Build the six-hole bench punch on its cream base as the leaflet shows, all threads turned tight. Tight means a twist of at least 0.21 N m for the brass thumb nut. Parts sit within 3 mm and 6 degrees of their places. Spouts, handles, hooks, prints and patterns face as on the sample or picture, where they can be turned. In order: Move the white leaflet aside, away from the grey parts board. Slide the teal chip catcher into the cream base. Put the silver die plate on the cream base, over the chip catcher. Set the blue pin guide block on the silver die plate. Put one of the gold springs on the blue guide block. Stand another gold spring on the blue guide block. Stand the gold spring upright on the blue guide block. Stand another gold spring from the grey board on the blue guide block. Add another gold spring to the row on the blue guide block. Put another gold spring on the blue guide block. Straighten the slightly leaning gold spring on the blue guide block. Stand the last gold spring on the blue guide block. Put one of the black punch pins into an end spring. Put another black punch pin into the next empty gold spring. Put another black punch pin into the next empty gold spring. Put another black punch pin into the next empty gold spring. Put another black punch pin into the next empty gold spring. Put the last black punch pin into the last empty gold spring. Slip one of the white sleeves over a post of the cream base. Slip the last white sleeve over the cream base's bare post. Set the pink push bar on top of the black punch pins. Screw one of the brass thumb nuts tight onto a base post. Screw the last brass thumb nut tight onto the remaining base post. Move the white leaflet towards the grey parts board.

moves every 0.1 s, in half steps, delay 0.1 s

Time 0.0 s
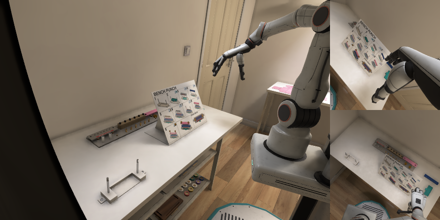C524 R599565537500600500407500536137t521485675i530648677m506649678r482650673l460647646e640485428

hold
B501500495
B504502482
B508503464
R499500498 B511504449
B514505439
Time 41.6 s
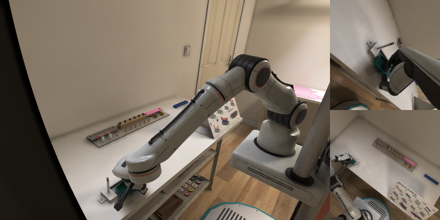C524 R480646391529590534423501564001t524547655i526578657m509561602r486557590l470556581e565530395

Rt501508497i501493497m500500496r500500496l501501496
Rt501509496m500500496r500501496
Ri501492496m500500496r500501496l500501497
Rt501510496m500500496r500501496l500501497
R499496502498500499500m500500496r499501496l500501497
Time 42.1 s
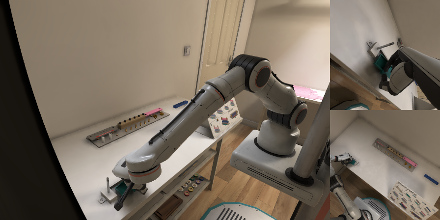C524 R480646390529590534423501564001t524547655i526578657m509562595r486558585l470557576e565530395

R496494502496500499500t501508497i501494497m500501496r499501497l500501497
R494494501494502498500t501506497i501495497m500501497r499501497
R496494499494502498500t501505498i501495498m500502498r500502499l500501499
R494494498495500496500m500501500
R494494501495500496500l500500501
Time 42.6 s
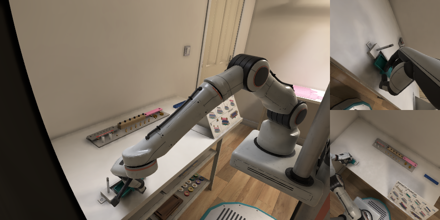C524 R479645390531590530424505565002t524548655i526578657m509563590r486559580l469559573e564529397

R493496502494502495500m500500501
R493496502492502497500
R494496501494500498500
R496496499496500499500
hold
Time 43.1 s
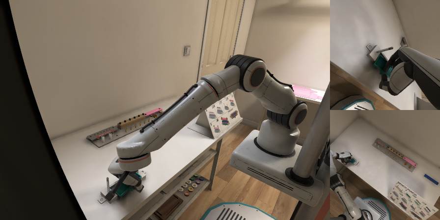C524 R477645390535590525425511565002t524548656i526578657m509564591r486560581l469559574e563530398

hold
hold
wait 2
R502498501500502500500
R499498502497502500500
R498498503496502499500
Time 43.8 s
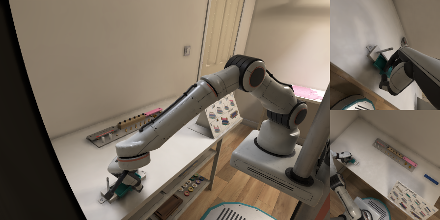C524 R477645390535591524425511565002t524548656i526578657m509564591r486560581l469559574e563531398

R499498504496504499500
R498498503497504500500
R499498502497504500500
R499498502497502500500
R500498503496502502500
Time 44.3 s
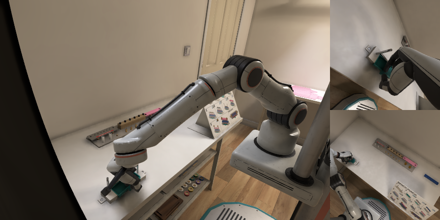C524 R476645390536591521427513567002t524548656i526578657m509564591r486560581l469559574e562531400

R500500503493502502500
R500500503493502502500
R500500503492502507500
R503502502491502508500
R505506504491500508500
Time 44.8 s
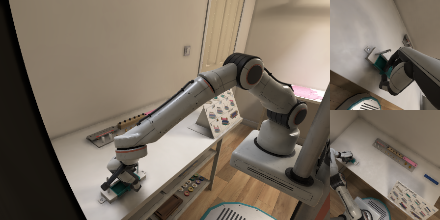C524 R475645390534593515428516568002t524548656i526578657m509564591r486560581l469559574e562529401

R503510505492500507500
R502510507493500505500
R501506506
R502504504499500502500t502507497l501500500
Rt502508497
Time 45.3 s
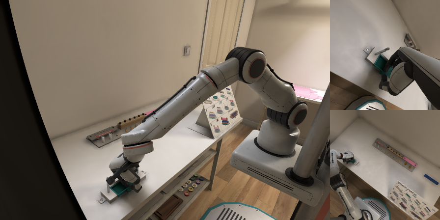C524 R475647391529595509427516567002t524547656i526577657m509564591r486560581l469559574e564525404

Rt502509496i501495497m500500499r499501499l501500499
Rt502510496i501494497
Rt501508497i501495497r500501499l500500499
Rt500503499i500498499r501500500l500500501
Rt500499500i500501500m500500501l500500501
Rt500498500
Rt500498500i500503500
Rt500497500i499504500
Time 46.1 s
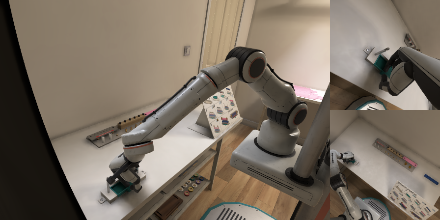C524 R475648391529595508427516567003t524546655i526577657m509564590r486561581l469559573e564525404

Rt501494500i499510501m500499502r499499502l501499502
Ri498516501m500497505r499500505l500499502
Rt501499499i498517501m500499505r499499506l501497505
Rt500503499i498517502m500497506r500499504l501497505
Ri498516504m500500509r500499503l502497505
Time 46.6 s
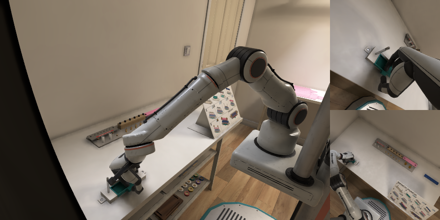C524 R475648390528596509427515567011t525540655i526583653m509561595r486560585l469557576e564525403

Ri497515504r500500503l501499504
Ri497515505r500500503
Ri497515505m499501502r500500503l500500502
Ri497516506m499501502r500500503l500500502
Rr500499502l500501502
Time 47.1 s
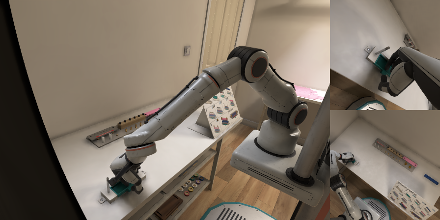C524 R476647390527596509427514567010t525543654i525587654m509561604r486559590l470555582e565524403

Ri497516506r500499502
hold
R494500511i497516505r500499501
R493490512r500499501
R496476512
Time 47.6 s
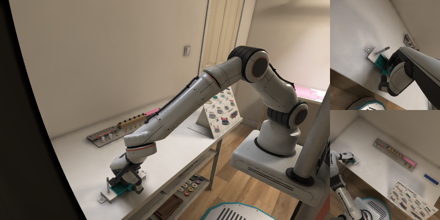C524 R475647390527596510427514566012t525543654i524591657m509562605r486558593l469555584e565524403

R501468508i499506502
R502456501i501495499
R503454500i502488497
R503466500i502489496
R502478501i501493497
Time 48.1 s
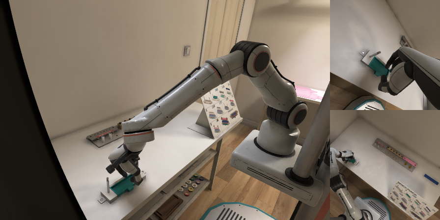C524 R475637391528595508427516567014t525543654i524595659m508562605r486557594l469555584e567520405

R502490501
Ri500498500
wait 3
Rt500496506i499505507m500500506
Rt500480518i497523519m499503528
Rt500460522i504543520m498533559
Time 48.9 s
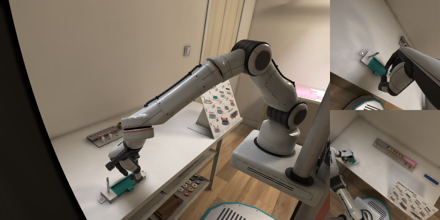C524 R475635391529595509427516567013t524543655i524592659m508561606r486557594l469555584e567519405

Rt500453515i507544512m497577564
Rt499463504i506530502m499574541
Rt497481498i506510499m503553513
Rt497491498i505506498m503523500
hold
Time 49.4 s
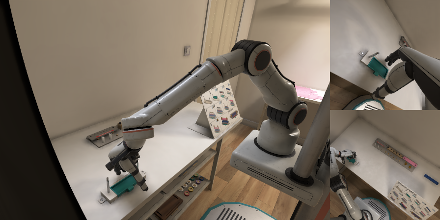C524 R475635391529595509427516567131t523489676i530643679m507639678r486557594l469555584e567519405

hold
hold
R498492509t500507502i500501500m500497500
R494488518500500503500t500511501i500495499m500491500
R485480532499500504500t500512501i500491499m500488500
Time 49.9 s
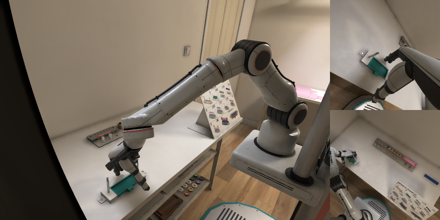C524 R475635392529595509427516567137t521486676i534644679m509649678r486557594l469555584e567519406

R479476542499500504500t500511500i500491499m500488500
R471468556498500506500t500510500i500490500m500488500
R466466565498500506500t500511500i500487500m500488500
R464464571498500506500t500511500i500488500m500488500
R463466573499500507500t500511500i500489500m500488500
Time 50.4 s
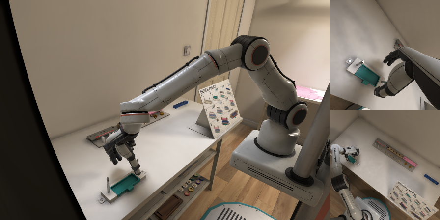C524 R468629404525597507427514566103t521505677i533628678m508630678r486557594l469555584e568516412

R463468573499500507500t500510500i500488500m500488500
R463472573499500507500t500509500i500488500m500488500
R462472574498500509500t500509500i500488500m500488500
R463478573498500509500t500509500i500495500m501489500
R460482576498500509500t500509500i500495500m501495500
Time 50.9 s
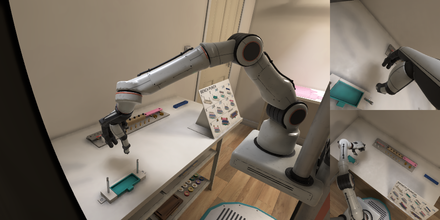C524 R457621422520598506426511566072t521519677i533611678m508613678r486557594l469555584e566515421

R462488574498500509500t500499500i500498500m500499500
R463492575498500509500t500503499i500494499m500497499r500500498l501500499
R463498575498500509500t500503500i500499500m500498500r499500500l501500500
R460504576500498510500t500505500i500499500m500498500r500500499
R460510576500498510500t500501500i500501500r500500501
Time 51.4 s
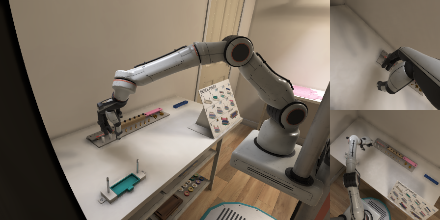C524 R445618444513599503425508566054t521527676i533602678m509603677r486557593l470555584e563518430

R462512574498500509500t500501500
R463516575498500509500
R462520574498500509500
R461522571498500509500
R463524573500500510500
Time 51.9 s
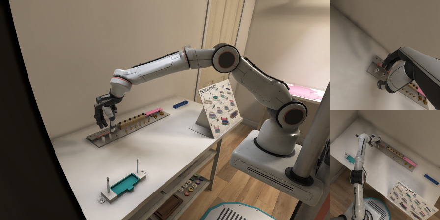C524 R433623464507600501424504565052t522530677i533603678m509603678r486557594l470555584e556527439

R465526569500500510500
R468524559499500507500
R474522549499500507500
R484514533
R490508523
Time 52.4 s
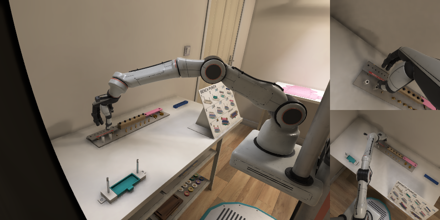C524 R424629480502600500424502564052t522530677i533603678m509603678r486557594l470555584e551540448

R495502509500500503500
hold
R503496500
hold
hold
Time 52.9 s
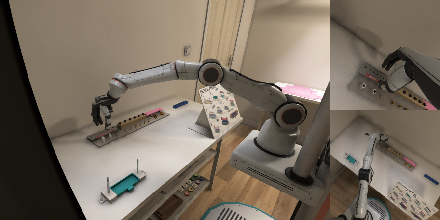C524 R422631484500600500424500564052t522530677i533603678m509603678r486557594l470555584e550543449

hold
hold
R502496497
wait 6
R502508501
R502518501
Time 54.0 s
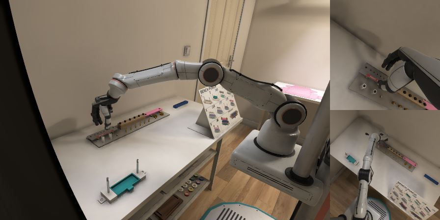C524 R421631484500600500424500564052t522530677i533603678m509603678r486557594l470555584e550543449

R502532501
R502540501
R503540500
R502528501
R498514506
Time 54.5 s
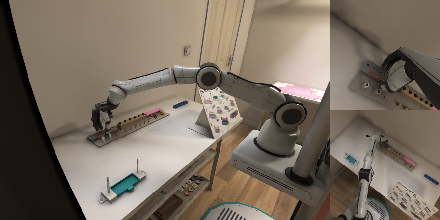C524 R421640484500600500424500564052t522530677i533603678m509603678r486557594l470555584e548547449

R493504509
R494500508
R498504506
hold
R502500501
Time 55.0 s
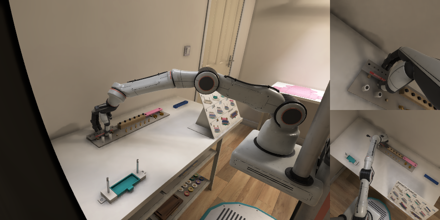C524 R419643485500600500424500564054t521528677i533603678m509603678r486557594l470555584e547552450

hold
Rt500503499
Rt500505499i500499500m500497500
Rt500506500i500497501m500495500
Rt500505500m500495500
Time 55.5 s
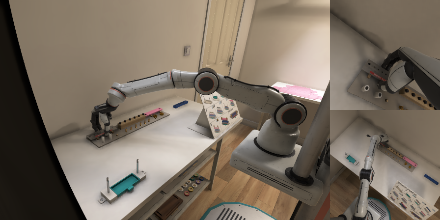C524 R419643486500600500424500564052t521529676i533603678m509601678r486557594l470555584e547553450

Rt500505500i500496500m500495500
Rt500501500i500494500m500499500
Ri500494500m500501500
Rt500502500i500499500m500499500
Rt501514497i499496498m500494498r500500498l500500499
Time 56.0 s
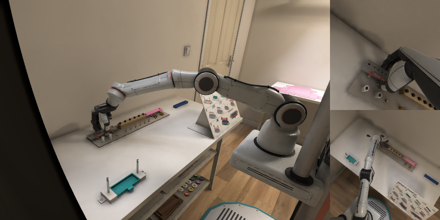C524 R419643486500600500424500564048t521529677i534597679m509599678r486557594l470555584e547553450

Rt502525495i499491497m499489497r500500496l501500496
Rt503532492i499487496m499486495r500500496
Rr500500496l501501496
Ri498486496m500486495r500500496l501501496
Ri498487497r500501496
